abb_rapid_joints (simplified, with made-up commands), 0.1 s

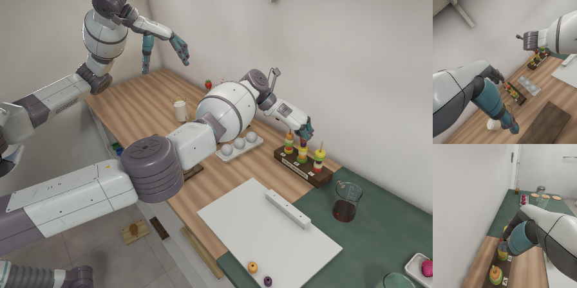R joints 125 3 -95 44 -130 85 -51, 1066 -14 162, 46 12 -88, 25 -97 0, 1, tips 24 44 154, 24 75 156, 9 55 93. L joints 113 50 -38 112 68 -112 45, 687 274 399, 0 0 -100, -100 0 0, 119, tips 21 14 152, 30 -130 154, 6 -130 154. Torso joints 367. Base. Camera 584 -700 756, 19 78 -60, 94 -32 -11
T_ROB_R: MoveAbsJ [125.0,2.7,-95.0,44.3,-129.8,85.2,-50.9], v10, fine, tool0;
T_ROB_R: g_MoveTo 0.9;
T_ROB_R: Set_thumb [24.0,43.7,153.6];
T_ROB_R: Set_index [23.5,75.4,155.8];
T_ROB_R: Set_middle [8.7,54.6,92.9];
T_ROB_L: MoveAbsJ [113.1,49.8,-37.7,112.0,67.9,-112.0,44.7], v10, fine, tool0;
T_ROB_L: g_MoveTo 119.0;
T_ROB_L: Set_thumb [21.5,13.7,151.9];
T_ROB_L: Set_index [29.9,-129.6,153.6];
T_ROB_L: Set_middle [5.8,-130.1,154.5];
Set_torso [366.6];
Set_base [0.0,0.0,0.0];

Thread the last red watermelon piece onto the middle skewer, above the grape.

T_ROB_R: MoveAbsJ [124.1,2.3,-95.4,43.4,-129.9,84.7,-51.0], v100, fine, tool0;
T_ROB_R: g_MoveTo 2.6;
T_ROB_R: Set_thumb [17.5,40.7,153.6];
T_ROB_R: Set_index [23.6,72.9,154.8];
T_ROB_R: Set_middle [8.7,54.6,93.2];
T_ROB_L: MoveAbsJ [113.1,49.6,-37.8,111.7,67.7,-111.9,44.5], v20, fine, tool0;
Set_base [0.2,0.0,0.0];
